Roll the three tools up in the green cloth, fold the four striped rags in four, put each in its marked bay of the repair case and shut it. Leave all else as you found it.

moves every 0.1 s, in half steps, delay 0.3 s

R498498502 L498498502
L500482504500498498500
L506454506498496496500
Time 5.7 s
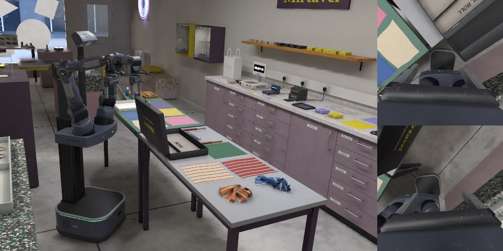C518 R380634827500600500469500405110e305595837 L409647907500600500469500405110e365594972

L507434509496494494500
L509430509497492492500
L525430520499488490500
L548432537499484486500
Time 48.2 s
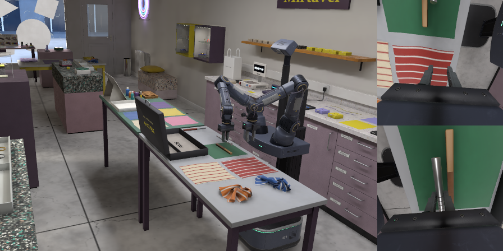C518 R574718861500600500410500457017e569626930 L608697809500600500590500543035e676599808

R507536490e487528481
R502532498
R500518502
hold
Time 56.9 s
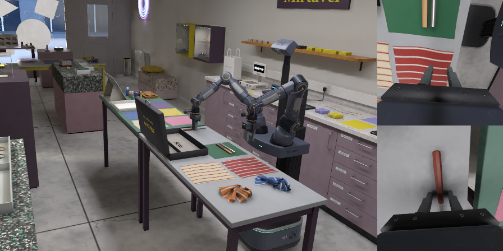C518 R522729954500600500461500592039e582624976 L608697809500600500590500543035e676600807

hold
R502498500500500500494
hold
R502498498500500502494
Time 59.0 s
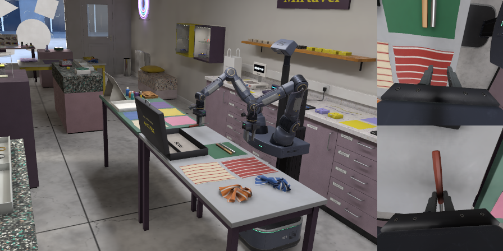C518 R531714938500600500437500577015e589615972 L608697809500600500590500543035e676600807

R537496432500464500500
R537498432500464500500e485506485
R537498434500466500500
R537498434498466500500
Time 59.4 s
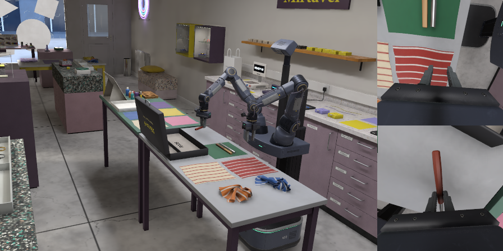C518 R538714924500600500419500558015e588614969 L608697809500600500590500543035e676600807

R537496432498466500500
R537498434500466500500
R537498434500466500500
R537498434500466500500
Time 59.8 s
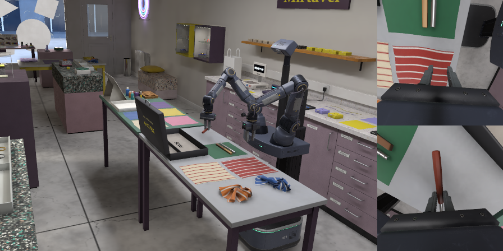C518 R545714909500600500407500536015e585615965 L608697809500600500590500543035e676600808

R537498432500464500500e472514468
R537498432500464500500e472516466
R537496434498466500500e474516462
R537496434498466500500e477516458
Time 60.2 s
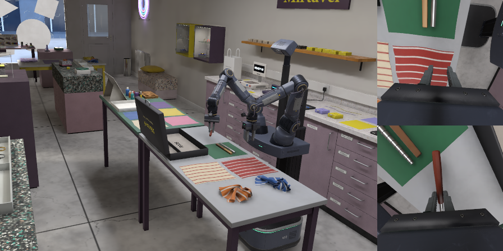C518 R552714895500600500401500511015e581616958 L608697809500600500590500543035e676600808

R537496432500464500500e477516454
R537498434500464500500e477518450
R539498432498466500500e480518446
R541504425498470500500e478522436
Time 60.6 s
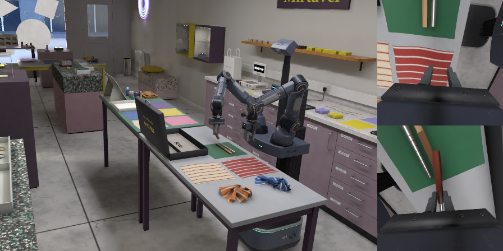C518 R560713881500600500401500485015e576619951 L608697809500600500590500543035e676600807

R544510417500474500500e479526424
R539514422500484502500e485526425
R535516434
R528516448498498500500
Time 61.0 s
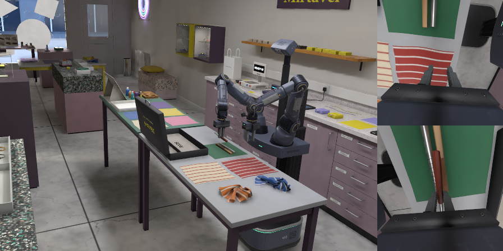C518 R568714865500600500407500462015e571623939 L608697809500600500590500543035e676599808

R521512459
R511506479
hold
R502498502
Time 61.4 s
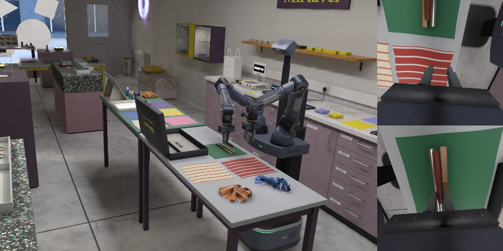C518 R574718852500600500410500457015e569628925 L608697809500600500590500543035e676600808

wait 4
R500498504
hold
R500500502
hold
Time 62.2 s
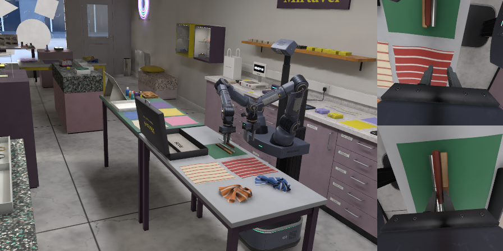C518 R575718850500600500410500457015e569629922 L608697809500600500590500543035e676600808

hold
R502510502
R500520502
R500528502
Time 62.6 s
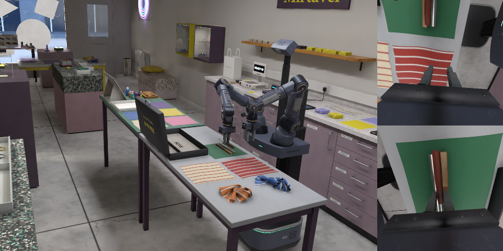C518 R575718850500600500410500457015e569629922 L608697809500600500590500543035e676600808

R500524500
R502514500
hold
L502498502
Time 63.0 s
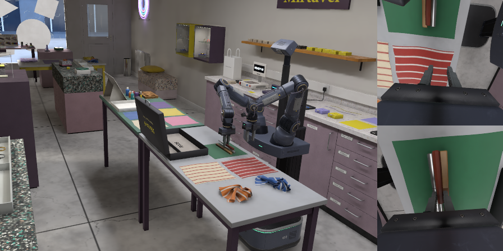C518 R575722850500600500410500457015e568630921 L608697809500600500590500543035e676600808

hold
R500498502500500500512
hold
hold
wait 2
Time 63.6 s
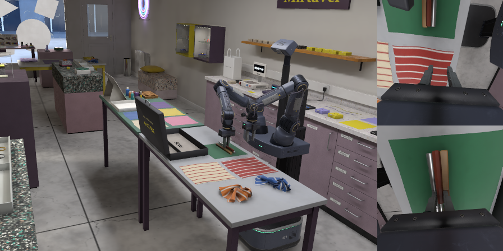C518 R575724850500600500410500457015e567631920 L608697809500600500590500543035e676600808

hold
hold
hold
R502482504500500500503 L499506516500500500495
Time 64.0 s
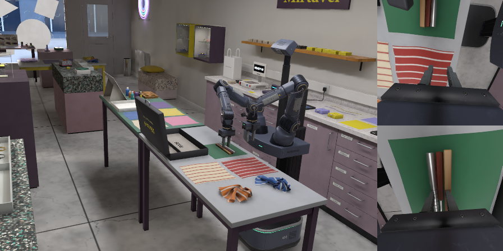C518 R574724850500600500410500457027e567631920 L608697809500600500590500543035e676600808

R501464510 L496512534
R506454526 L493518550
R511456543 L492522560
R516470557e512472553 L490526563
R521486568e510478557 L490528565
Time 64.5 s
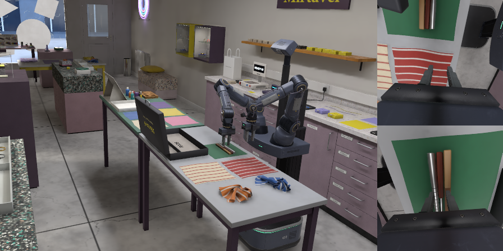C518 R574721851500600500410500457030e568629922 L607699812500600500590500543035e675600807

R525496570 L490528563
R523498568 L492530558
R522500562 L493534546
R518500555 L495534538
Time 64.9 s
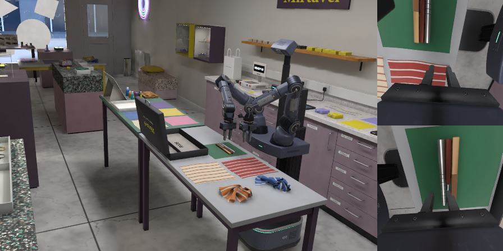C518 R578714862500600500410500457030e571623933 L605704825500600500590500543030e667601807

R515500543 L496530528
R512498533 L497524522
R509498519 L499514512
hold
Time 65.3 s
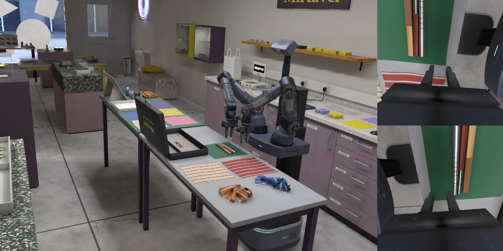C518 R582715875500600500410500457030e576618943 L603711835500600500590500543030e657603807

hold
hold
hold
R502512502500500500494 L502512500500500500494
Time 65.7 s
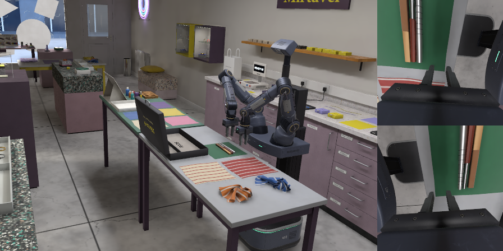C518 R584714879500600500410500457030e578616946 L603715838500600500590500543030e653604808

R502526502 L502526500
R502534502 L502534500
R504536500 L504536502
R504536500 L506538502
R504538500 L504536502
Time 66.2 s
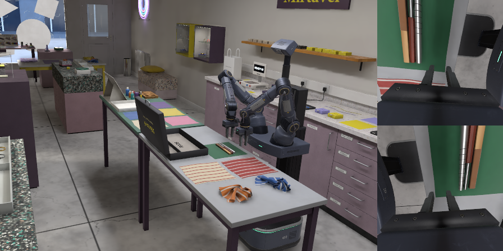C518 R584717879500600500410500457030e576617945 L603717838500600500590500543026e651605808

R502532502 L502530500
R504526502e485518491 L502526502
R502516502e488516493 L502518500
R502510500 L502510500
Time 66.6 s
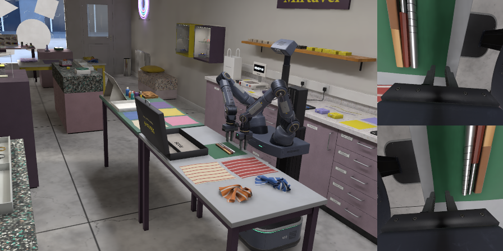C518 R584725879500600500410500457024e573621942 L603725838500600500590500543024e645608807

L502506500
hold
R502506500500500500497
hold
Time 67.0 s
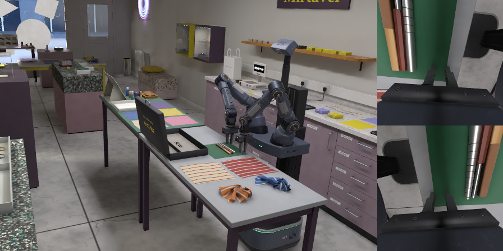C518 R584729879500600500410500457024e571623940 L603729838500600500590500543024e642610808

R502506500500500500490
hold
R502506502500500500509
hold
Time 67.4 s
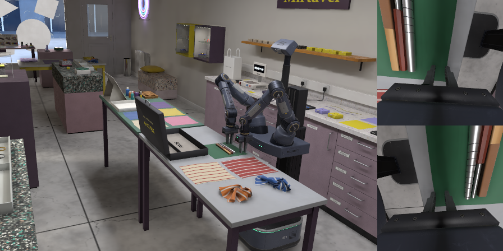C518 R584729879500600500410500457015e571623940 L603729838500600500590500543024e642610808

hold
hold
hold
R500504502500500498497 L500506498500500500497
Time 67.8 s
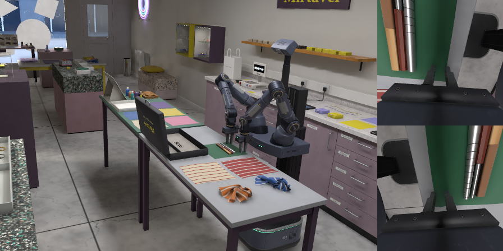C518 R584729879499600500410499457023e571623940 L603729838500600500590500543024e642610808

R498504500 L498506498
R496504500 L496504498
R496504500500500500508 L496504498500500500497
R496502500 L496504498
R498502500502502500497 L498504498500500500497
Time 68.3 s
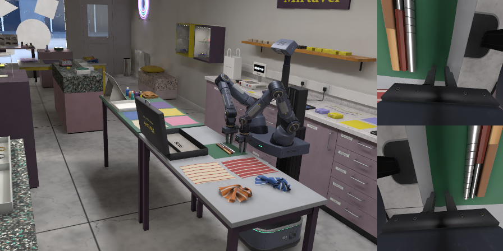C518 R584729879500600500410500457024e571623940 L603729838500600500590500543021e642610808

R498502498 L496502496
R498502498500500500500 L496502496500500500497
R498502500500500500508
R500502502500500500497 L502502500500500500497
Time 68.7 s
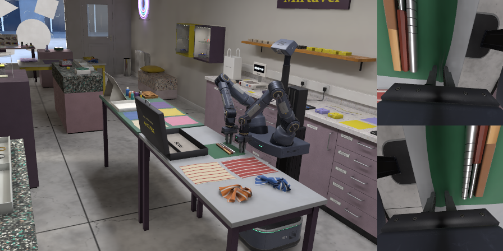C518 R583729879500600500410500457021e571624940 L602729838500600500590500543015e642610807

L502502500
L502502500500500500497
hold
hold
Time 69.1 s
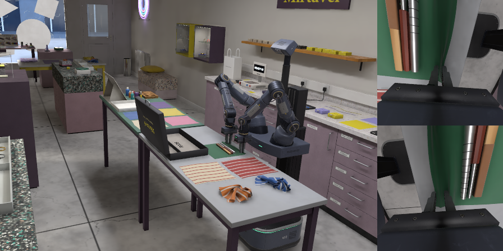C518 R582729879500600500409500458019e571624940 L601729837500600500590500543008e642611807

R502502502500500500497
hold
R502502502500500500497 L502502500500500500496
hold
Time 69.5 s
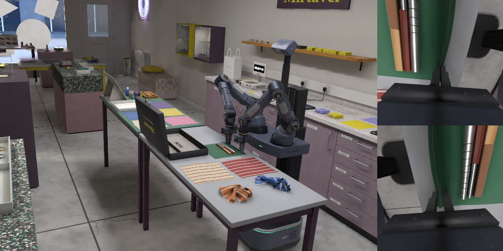C518 R582729878500600500409500458012e571624940 L601729837500600500590500543002e642611807

R502502502500500500497
L502502500500500500504
R502502500502500500497
hold
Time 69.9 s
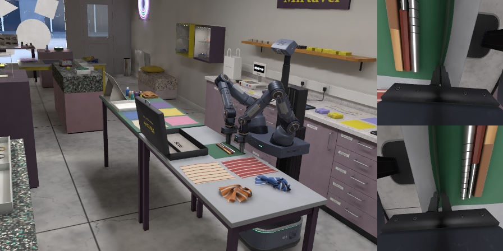C518 R582729879500600500409500458002e571624940 L601729837500600500590500543002e642611807

hold
R502502502500500500504
hold
hold
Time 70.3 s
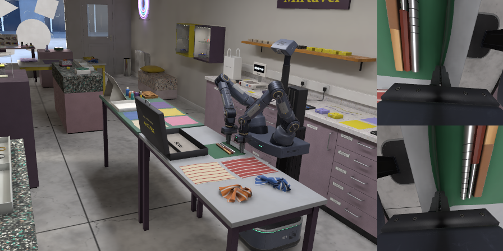C518 R582729878500600500409500458002e571624940 L601729837500600500590500543002e642611807

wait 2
R500492500500500498500 L500494500500500498500
R496482498502500496500 L496484498502500496500
R490472495502500494500 L490472495502500494500
R486468493503500492500 L488468493502500494500
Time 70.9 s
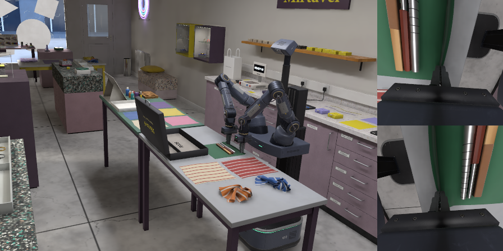C518 R582729878500600500409500458002e571624940 L601729837500600500590500543002e642611807

R482468493505500488500 L484468493505500490500
R479470491507500486500 L481472491507500488500
R477474488507500484500 L479476489507500486500
R475478486507500484500 L477480488507500484500
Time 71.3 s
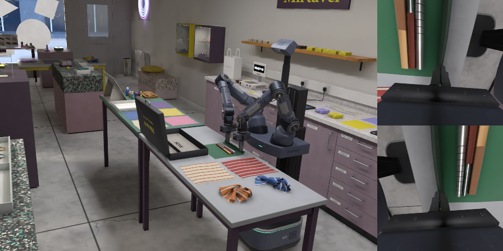C518 R580724877504600501410504458002e571623942 L599724836504600502590496543002e644610806

R473484488509500485500 L475482488507500484500
R471490486509500485500 L473488486507500482500
R471498486507500484500 L473496486507500482500
R471504486507500484500 L473502486507500484500
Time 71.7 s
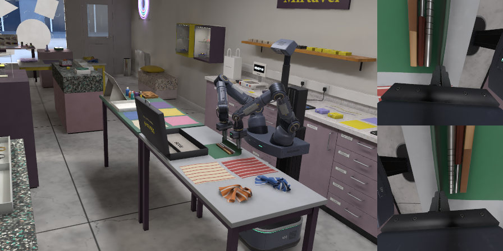C518 R575719875515599506411516458002e569626942 L595719834513599506589485542002e642613803

R471510486507500484500 L473508486507500484500
R475514486507500486500e476548470 L475512486507500484500
R477516488507500488500 L479514489507500486500
R481516491507500490500 L482514493507500488500
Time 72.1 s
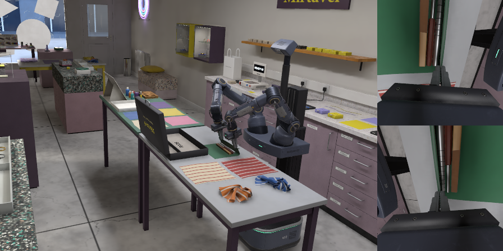C518 R568718872526596512413529459002e565632937 L588718831526596512587472541002e635619801

R486512493505500492500 L488512495505500492500
R490510495502500494500 L490510495502500494500
hold
R500502500500500498500
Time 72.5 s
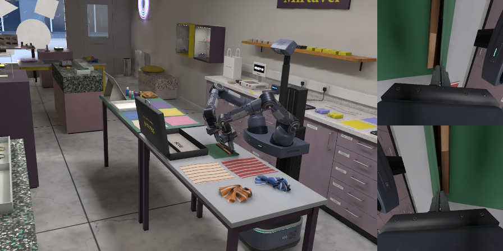C518 R563721869535592517417539461002e561641931 L583721829535592517583461539002e628627800

L502498500500500500500
hold
hold
hold
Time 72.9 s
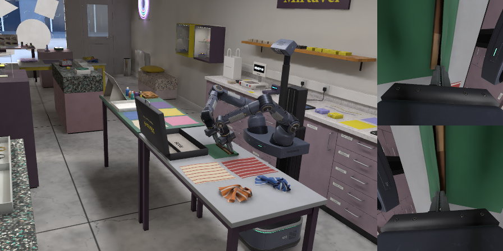C518 R561723869538591518418542462002e560643929 L582722828538591518582458539002e626630800

R502496500500500500534 L502498500500500500534
R500494500 L500496500
R498494500 L498494500
R498494500 L498494500
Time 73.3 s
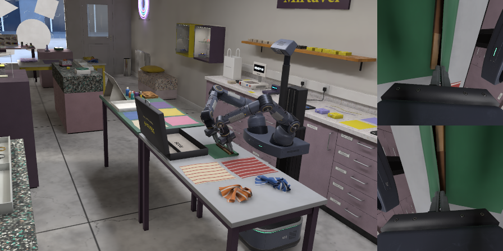C518 R561723869538591518418542462002e560644929 L582722828538591518582458539002e626630800

R498494498 L498494500
R500494498
R500494500 L500496500
L500496500
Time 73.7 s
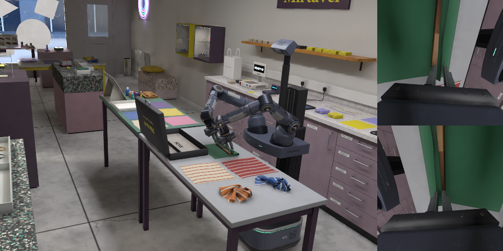C518 R561722869538591518418542462016e560643929 L581722828538591518582458539023e626630800

hold
hold
hold
R504500498497500508500 L500500504497500508500
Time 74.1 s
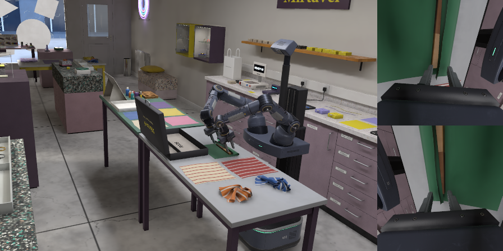C518 R560721868538591518418542462036e560643929 L581721828538591518582458539036e625630800

R506502494493500516500 L499502508493500516500
R511504493489498521500 L499504512488500523500
R513506493488500525500 L497504514486500527500e524472504
R513506491486500527500 L497506514486500529500e524470506
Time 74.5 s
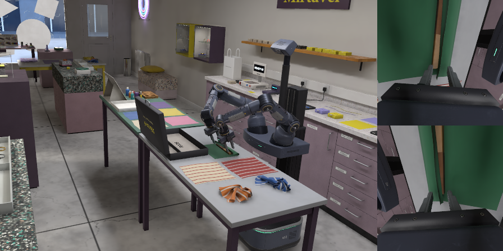C518 R560721868535592517416539461036e560642929 L580721828535592517583461539036e626630800

R511506489486500527500 L495506512486500529500
R507508486486500527500 L489506509486500529500
R503508484488500527500 L483506507488500525500
R493506483491500519500 L480508501493500518500
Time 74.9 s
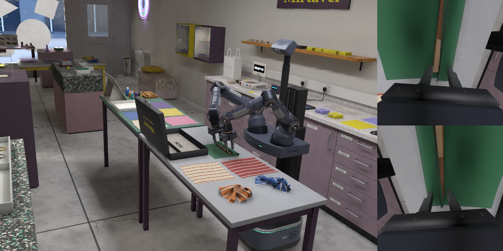C518 R563723866518598508411520458036e563636932 L579722831516598508589482542036e631623802

R485506485495500512500 L478506495495500510500
R481506489498500506500 L477506490
R481502491 L479506491
R481500491 L481504489
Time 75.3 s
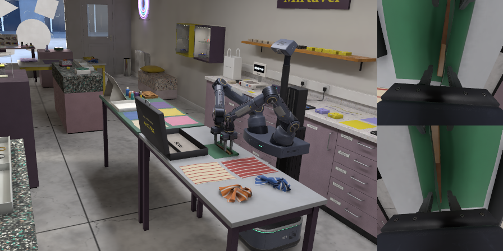C518 R562724862501600501410502457036e566631932 L576724831501600501590499543036e633619805

R481502491 L481502491
R485504491 L483502491
R486504493 L484504493
R488504495 L488506493
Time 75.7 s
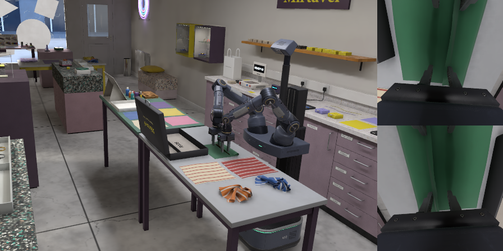C518 R557725860500600500410500457036e565632931 L571725829500600500591500542036e630621805

R492506497 L492506495
L498506498
R500504500
R502502500
